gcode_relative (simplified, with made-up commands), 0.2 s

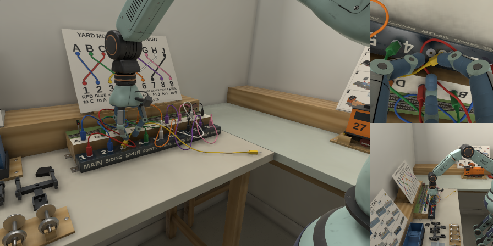R 551 124 76, 0 0 -100, 24 97 0, 25, tips 0 -18 147, 15 9 147, -22 13 148. Base. Camera -39 349 326, 76 -56 -33, -58 -81 4

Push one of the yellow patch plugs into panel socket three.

G91 G1 X-0.1 Y-0.1 Z2.0 A0.0 B0.0 C0.0 S21.6
M100 (middle) 4.4 -2.2 -0.6
